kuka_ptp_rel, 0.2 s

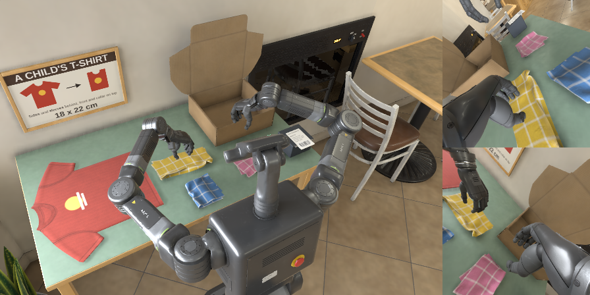R joints 111 59 -80 110 80 -78 38, 519 -231 203, 0 0 -100, 97 26 0, 43, tips 15 18 124, 21 76 125, 4 76 125, -13 76 122, -28 78 109. L joints 89 17 -73 63 102 -71 -46, 591 1 63, 0 0 -100, -5 100 0, 38, tips 14 -20 125, 21 -74 126, 4 -74 126, -13 -74 122, -28 -76 110. Torso joints 192. Base. Camera -365 417 1157, 60 -38 -71, -50 -87 4

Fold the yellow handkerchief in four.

L: PTP_REL {A1 -1.70, A2 -1.45, A3 -0.07, A4 -2.34, A5 -0.30, A6 0.16, A7 -3.16}
L: GRIP(38.6)
